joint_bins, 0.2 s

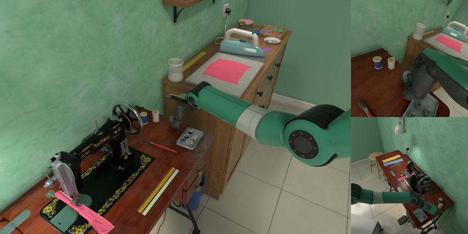R joints -20 39 42 -17 -41 54, 844 269 807, 13 29 -95, 95 -32 3, 25, tips 25 26 134, 25 89 136, 8 55 85. Camera 72 460 1437, 77 -19 -61, -24 -97 0

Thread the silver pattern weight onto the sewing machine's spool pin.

127 127 137 130 121 125 22 128 129 128 128 127 128 128 128 126
